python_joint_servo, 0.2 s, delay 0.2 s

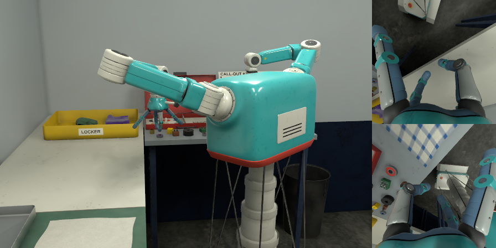R joints 110 97 -96 137 -71 80 98, 309 -328 178, 0 1 -100, -77 64 0, 24, tips 0 -19 123, 96 0 109, 0 19 123, -96 0 109. L joints 106 81 -92 136 -73 76 -133, 326 255 161, 0 0 -100, -90 43 0, 25, tips 0 19 123, 95 0 110, 0 -19 123, -96 0 108. Torso joints 380. Base. Camera -808 1189 573, 70 -67 -26, -69 -72 0
right.servo_j([1.917, 1.702, -1.681, 2.397, -1.238, 1.401, 1.704])
right.gripper.move(0.024)
right.move_thumb(0.000, -0.019, 0.123)
right.move_index(0.096, 0.000, 0.109)
right.move_middle(0.000, 0.019, 0.123)
right.move_ring(-0.096, 0.000, 0.109)
left.servo_j([1.853, 1.411, -1.602, 2.369, -1.279, 1.333, -2.323])
left.gripper.move(0.025)
left.move_thumb(0.000, 0.019, 0.123)
left.move_index(0.095, 0.000, 0.110)
left.move_middle(0.000, -0.019, 0.123)
left.move_ring(-0.096, 0.000, 0.108)
torso.move(0.380)
base.move(0.000, 0.000, 0.000)

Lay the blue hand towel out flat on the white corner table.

right.gripper.move(0.025)
right.move_thumb(0.000, -0.019, 0.124)
right.move_index(0.096, 0.000, 0.108)
right.move_middle(0.000, 0.018, 0.123)
right.move_ring(-0.096, 0.000, 0.108)
left.servo_j([1.853, 1.409, -1.601, 2.370, -1.279, 1.332, -2.320])
left.move_index(0.097, 0.000, 0.108)
left.move_middle(0.000, -0.019, 0.122)
base.move(0.009, 0.008, -0.252)
